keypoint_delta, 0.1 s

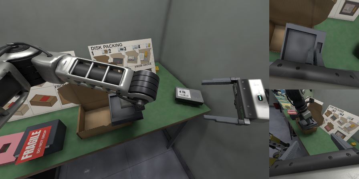R 237 239 215, -87 34 36, 20 -42 88, 110. L -7 324 270, -14 86 49, 97 1 26, 6. Base. Camera 463, 0 68 74, 100 0 0

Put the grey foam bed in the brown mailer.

R500500500 L488497506488500499498500499 B500500500
